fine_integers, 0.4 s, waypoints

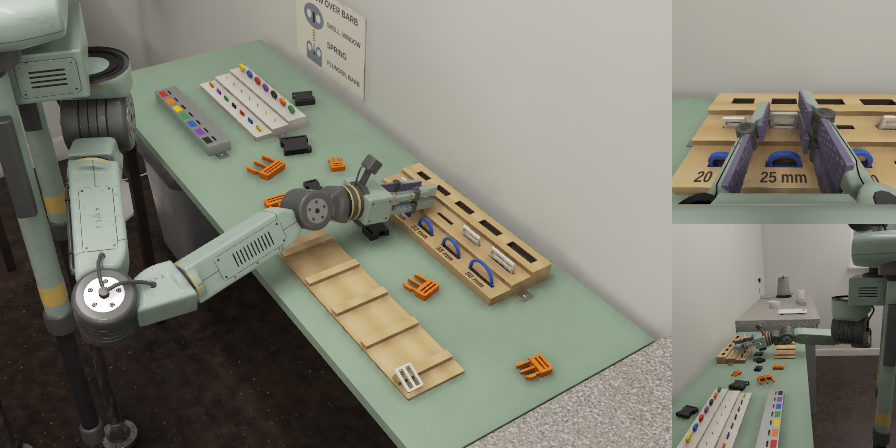R 771 -136 53, 93 29 -21, 30 -95 0, 31. Base. Camera 306 -1285 901, 21 77 -60, 97 -26 0
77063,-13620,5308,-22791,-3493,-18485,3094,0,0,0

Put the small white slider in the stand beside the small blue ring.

77052,-13637,5296,-22878,-3463,-18403,4113,3,-10,-1
